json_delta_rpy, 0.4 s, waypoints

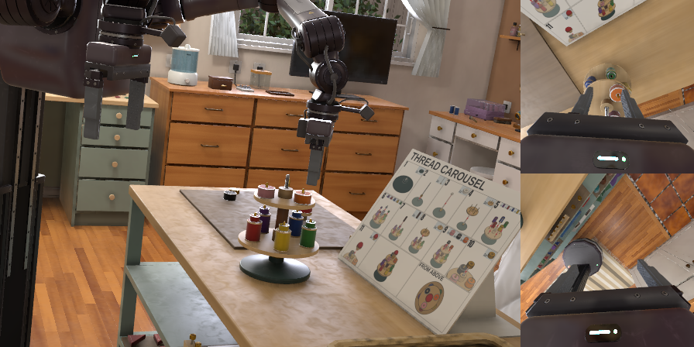R 366 -354 339, 0 0 -100, 0 -100 0, 110. L 561 132 215, 0 0 -100, 17 -99 0, 52. Base. Camera 914 -1335 542, -30 93 -22, 94 33 13

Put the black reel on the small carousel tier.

{"right": {"position": {"x": 0.2, "y": 0.7, "z": -0.1}, "rotation": {"roll": 0.1, "pitch": 0.0, "yaw": 0.0}}, "left": {"position": {"x": -18.4, "y": 77.7, "z": -11.4}, "rotation": {"roll": 0.2, "pitch": 0.1, "yaw": -6.3}}}
